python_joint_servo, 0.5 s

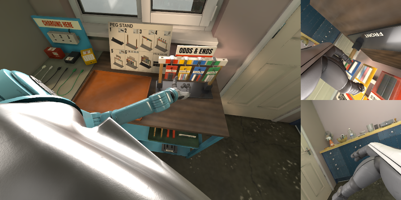R joints -53 13 28 109 40 23 62, 233 -493 100, 93 16 -34, 25 -93 25, 96, tips 15 -12 123, 21 106 124, 4 106 125. L joints 10 20 -31 114 -19 -43 -73, 538 172 159, 91 40 -2, -35 81 47, 40, tips 14 -9 124, 15 -85 126, 6 -43 74. Torso joints 358. Base. Head 38 55. Camera 108 44 603, 45 35 -82, 62 -79 0
right.servo_j([-0.929, 0.226, 0.487, 1.905, 0.695, 0.397, 1.078])
right.gripper.move(0.096)
right.move_thumb(0.015, -0.012, 0.123)
right.move_index(0.021, 0.106, 0.124)
right.move_middle(0.004, 0.106, 0.125)
left.servo_j([0.180, 0.350, -0.540, 1.984, -0.324, -0.757, -1.268])
left.gripper.move(0.040)
left.move_thumb(0.014, -0.009, 0.124)
left.move_index(0.015, -0.085, 0.126)
left.move_middle(0.006, -0.043, 0.074)
torso.move(0.358)
base.move(0.000, 0.000, 0.000)
head.move(0.664, 0.968)

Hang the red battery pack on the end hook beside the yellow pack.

left.servo_j([0.411, 0.361, -0.751, 1.864, -0.229, -0.934, -1.530])
left.gripper.move(0.041)
left.move_thumb(0.015, -0.008, 0.124)
left.move_index(0.015, -0.084, 0.126)
head.move(0.662, 0.967)
